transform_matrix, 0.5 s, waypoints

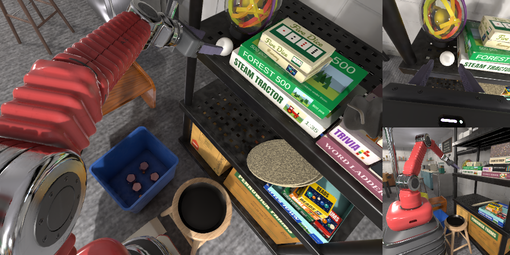R 710 418 1093, 83 0 -56, -1 -100 -1, 75. Camera 289 22 1567, 34 35 -87, 78 -62 6
matrix: 0.558 -0.005 0.830 0.710 -0.010 -1.000 0.001 0.418 0.830 -0.009 -0.558 1.093; gripper: 0.075

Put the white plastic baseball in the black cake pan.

matrix: 0.556 -0.005 0.831 0.785 -0.008 -1.000 0.000 0.414 0.831 -0.007 -0.556 1.043; gripper: 0.072
